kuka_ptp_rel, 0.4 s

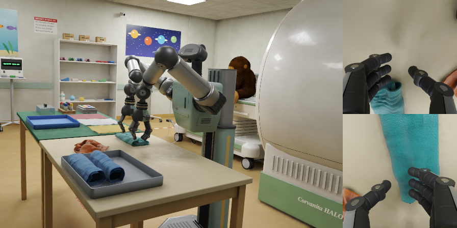R joints 128 35 -114 133 -69 20 2, 397 -144 876, 4 1 -100, -100 -6 -4, 31, tips 0 -25 145, 23 23 147, 0 23 146, -23 23 146. L joints 126 17 -107 128 -65 21 22, 379 37 877, 5 1 -100, 100 3 5, 30, tips 0 25 145, 23 -23 147, 0 -23 147, -23 -23 146. Torso joints 573. Base. Camera 807 1523 1233, -37 -92 -15, -93 37 5

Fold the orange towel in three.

R: PTP_REL {A1 0.06, A2 -2.55, A3 1.03, A4 -5.55, A5 -1.23, A6 3.28, A7 2.88}
R: GRIP(31.3)
L: PTP_REL {A1 1.90, A2 2.42, A3 -2.65, A4 -5.53, A5 -0.87, A6 4.11, A7 -21.44}
L: GRIP(30.7)
